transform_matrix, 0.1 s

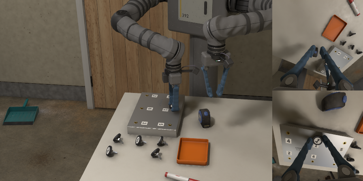R 487 116 867, 0 1 -100, 72 70 0, 38. L 542 329 1006, 0 0 -100, 70 -71 0, 18. Camera 1888 979 1776, -71 -54 -45, -58 81 -5
right matrix: -0.696 0.718 -0.003 0.487 0.718 0.696 0.006 0.116 0.006 0.002 -1.000 0.867; gripper: 0.038
left matrix: 0.711 0.703 0.003 0.542 0.703 -0.711 0.002 0.329 0.004 0.001 -1.000 1.006; gripper: 0.018

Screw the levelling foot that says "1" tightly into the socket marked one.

right matrix: -0.137 0.991 0.001 0.487 0.991 0.137 0.006 0.116 0.006 0.002 -1.000 0.867; gripper: 0.028
left matrix: 0.711 0.703 0.003 0.542 0.703 -0.711 0.002 0.329 0.004 0.000 -1.000 1.006
